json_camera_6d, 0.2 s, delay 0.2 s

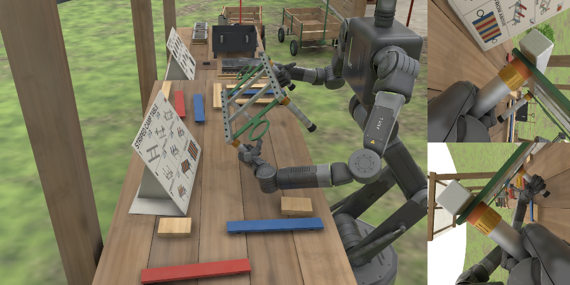R 312 -299 1748, 52 -16 -84, -53 71 -46, 5, tips 15 19 124, 20 39 66, 5 38 66, -10 34 62, -20 32 61. L 142 -8 1581, 25 -75 61, 74 -25 -63, 5, tips 15 -18 125, 20 -39 67, 6 -38 67, -9 -34 62, -16 -27 74. Base. Camera 1717, -1 -86 -51
{"right": {"position": [0.312, -0.299, 1.748], "rotation": [-0.666, -0.688, -0.290, -0.531, 0.709, -0.464], "gripper": 0.005, "thumb": [0.015, 0.019, 0.124], "index": [0.020, 0.039, 0.066], "middle": [0.005, 0.038, 0.066], "ring": [-0.010, 0.034, 0.062], "little": [-0.020, 0.032, 0.061]}, "left": {"position": [0.142, -0.008, 1.581], "rotation": [-0.625, -0.606, -0.492, 0.738, -0.254, -0.625], "gripper": 0.005, "thumb": [0.015, -0.018, 0.125], "index": [0.020, -0.039, 0.067], "middle": [0.006, -0.038, 0.067], "ring": [-0.009, -0.034, 0.062], "little": [-0.016, -0.027, 0.074]}, "base": [0.000, 0.000, 0.000]}

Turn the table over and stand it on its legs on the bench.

{"right": {"position": [0.340, -0.231, 1.792], "rotation": [-0.269, -0.874, -0.405, -0.614, 0.479, -0.627], "gripper": 0.007, "thumb": [0.015, 0.018, 0.124], "index": [0.020, 0.040, 0.064], "middle": [0.005, 0.041, 0.064], "ring": [-0.011, 0.035, 0.060], "little": [-0.019, 0.032, 0.060]}, "left": {"position": [0.124, -0.017, 1.569], "rotation": [-0.208, -0.791, -0.576, 0.915, 0.051, -0.400], "gripper": 0.007, "thumb": [0.015, -0.018, 0.125], "index": [0.021, -0.041, 0.064], "middle": [0.006, -0.041, 0.064], "ring": [-0.009, -0.036, 0.059], "little": [-0.014, -0.026, 0.074]}, "base": [0.000, 0.000, 0.000]}
